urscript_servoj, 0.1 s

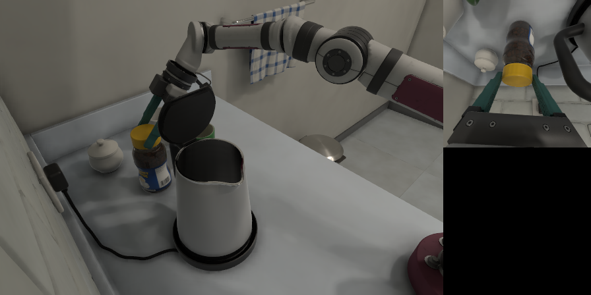R joints 31 69 31 16 75 -94, 621 -224 160, 55 30 -78, -49 87 -1, 64. Camera 387 288 535, 10 -78 -62, -99 -9 -4
servoj([0.5459, 1.2055, 0.5415, 0.2767, 1.3103, -1.6400])
rq_move(50)

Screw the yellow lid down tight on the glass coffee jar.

servoj([0.5205, 1.1145, 0.7720, 0.3544, 1.0816, -1.5199])
rq_move(81)
